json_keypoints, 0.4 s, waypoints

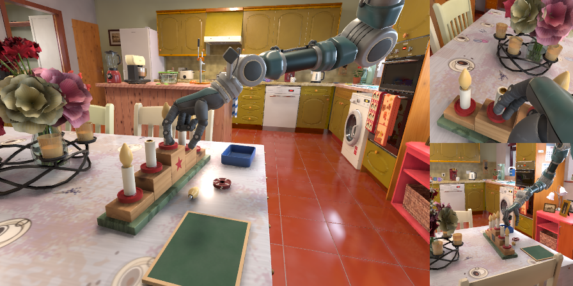R 446 -185 150, 17 44 -88, 98 -16 11, 36, tips 15 21 125, 24 72 125, 6 72 126, -9 40 65, -21 39 59. Base. Camera 314 284 297, 12 -95 -30, -99 -13 2
{"arm": {"points": [426.3, -238.3, 256.0, 418.9, -180.8, 147.3, 473.9, -189.6, 153.3], "thumb": [15.3, 21.3, 124.5], "index": [24.1, 72.3, 125.2], "middle": [6.2, 72.5, 125.7], "ring": [-9.5, 40.2, 65.5], "little": [-21.4, 39.1, 59.4]}, "base": [0.0, 0.0, 0.000]}

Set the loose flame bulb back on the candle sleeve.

{"arm": {"points": [390.3, -281.2, 140.1, 391.3, -202.5, 45.2, 446.3, -211.6, 55.1], "thumb": [15.2, 21.2, 124.6], "middle": [6.1, 73.2, 125.7], "ring": [-9.5, 39.7, 65.4], "little": [-21.1, 38.9, 59.4]}, "base": [0.1, 0.0, 0.000]}
